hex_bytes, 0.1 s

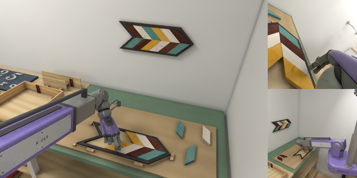R -73 718 669, 6 99 -13, 44 -14 -89, 49, tips 15 17 122, 24 80 123, 7 80 123, -8 31 79, -18 32 70. Base. Camera 775, 1 53 85, 100 -2 0

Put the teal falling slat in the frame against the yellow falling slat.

7FF8077CB87F80180076F800800800800800800800800800800800800800800800800800800
